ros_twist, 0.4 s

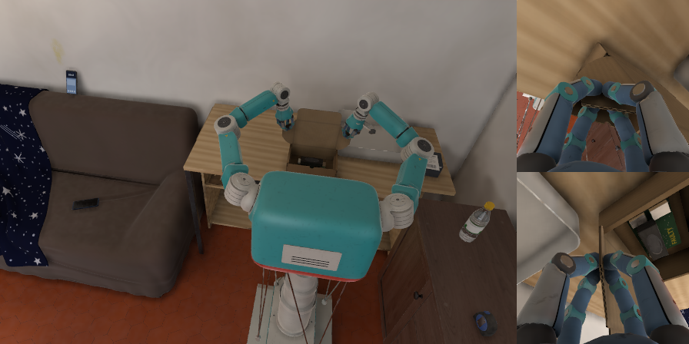R 564 -135 186, 13 20 -97, -17 97 18, 4, tips 0 -10 123, 7 0 122, 0 8 123, -8 0 123. L 569 155 187, 13 -20 -97, 97 -16 16, 2, tips 0 8 122, 10 0 123, 0 -7 123, -8 0 123. Base. Camera -766 91 1155, 72 10 -69, 17 -99 2

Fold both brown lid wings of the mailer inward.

right_twist: {linear: {x: -0.025, y: 0.023, z: 0.001}, angular: {x: 0.02, y: 0.01, z: -0.71}}
right_gripper: {position: 0.000}
right_thumb: {thumb_x: 0.000, thumb_y: 0.000, thumb_z: 0.000}
right_index: {index_x: 0.000, index_y: 0.000, index_z: 0.000}
right_middle: {middle_x: 0.000, middle_y: 0.000, middle_z: 0.000}
right_ring: {ring_x: 0.000, ring_y: 0.000, ring_z: 0.000}
left_twist: {linear: {x: -0.023, y: -0.023, z: 0.001}, angular: {x: -0.01, y: 0.00, z: 0.71}}
left_gripper: {position: 0.000}
left_thumb: {thumb_x: 0.000, thumb_y: 0.000, thumb_z: 0.000}
left_index: {index_x: 0.000, index_y: 0.000, index_z: 0.000}
left_middle: {middle_x: 0.000, middle_y: 0.000, middle_z: 0.000}
left_ring: {ring_x: 0.000, ring_y: 0.000, ring_z: 0.000}
cmd_vel: {linear: {x: 0.000, y: 0.000}, angular: {z: 0.000}}
